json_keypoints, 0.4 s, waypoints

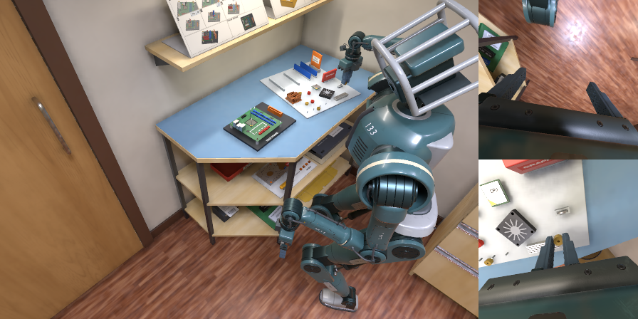R 183 -605 872, 0 0 -100, -65 -76 0, 16. L 290 229 670, 0 0 -100, 0 100 0, 110. Base. Camera 274 792 1697, 22 -65 -73, -95 -31 -2
{"right": {"points": [182.7, -604.4, 991.8, 194.8, -591.1, 871.8, 171.0, -618.6, 871.9]}, "left": {"points": [290.1, 229.1, 789.7, 290.1, 294.2, 669.7, 290.1, 164.2, 669.7]}, "base": [0.0, 0.0, 0.000]}

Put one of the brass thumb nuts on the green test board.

{"right": {"points": [221.0, -547.6, 1000.4, 221.5, -533.9, 880.3, 221.1, -562.5, 880.5]}, "left": {"points": [290.1, 229.1, 789.6, 290.1, 294.1, 669.6, 290.1, 164.1, 669.6]}, "base": [-0.1, -0.4, 0.000]}
